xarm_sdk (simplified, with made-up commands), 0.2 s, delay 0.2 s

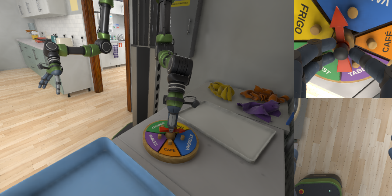R 571 -261 94, 45 -2 -89, 6 -100 5, 126, tips 0 -75 146, 12 74 147, -12 74 147. L 510 471 77, -5 -1 -100, 97 25 -5, 18, tips 0 17 144, 12 -18 146, -12 -18 147. Base. Camera 949 590 417, -79 -42 -44, -49 87 3
right.set_servo_cartesian([570.8, -260.9, 94.2, 177.0, -26.7, 4.5])
right.set_gripper_position(850)
right.move_thumb(0.0, -74.8, 145.6)
right.move_index(11.5, 73.6, 146.7)
right.move_middle(-11.5, 73.6, 146.7)
left.set_servo_cartesian([509.7, 471.1, 76.7, -177.3, -0.2, 104.7])
left.set_gripper_position(121)
left.move_thumb(0.0, 17.1, 144.0)
left.move_index(11.5, -17.9, 145.9)
left.move_middle(-11.5, -18.1, 146.6)
base.move(0.0, 0.0, 0.0)

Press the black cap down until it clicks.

right.set_servo_cartesian([570.8, -260.9, 94.1, 177.1, -26.7, 4.5])
left.set_servo_cartesian([510.1, 471.5, 90.4, -178.7, 0.0, 104.7])
left.set_gripper_position(157)
left.move_thumb(0.0, 20.8, 145.2)
left.move_index(11.5, -19.9, 146.9)
left.move_middle(-11.5, -19.6, 146.6)
base.move(0.1, 0.0, 0.0)
